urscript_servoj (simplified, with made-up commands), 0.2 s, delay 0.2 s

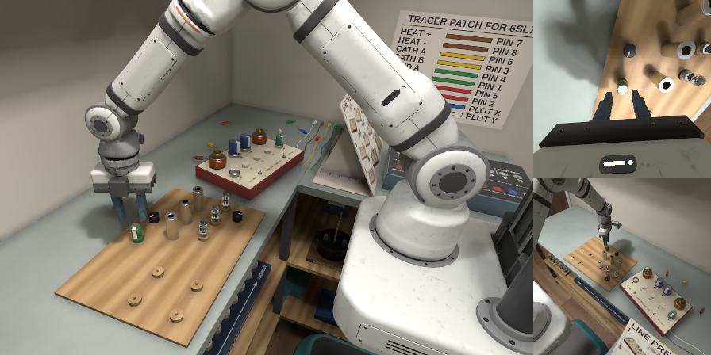R joints -14 44 93 0 43 78, 628 142 85, 0 0 -100, -90 -44 1, 35. Torso joints 521. Base. Camera 174 556 537, 29 -80 -52, -93 -37 6
servoj([-0.2457, 0.7698, 1.6180, -0.0025, 0.7583, 1.3648])
rq_move(175)
set_torso([0.521])
set_base([0.000, 0.000, 0.0000])

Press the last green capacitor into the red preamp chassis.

servoj([-0.2433, 0.7938, 1.6223, 0.0002, 0.7285, 1.3600])
set_base([0.000, 0.000, -0.0001])
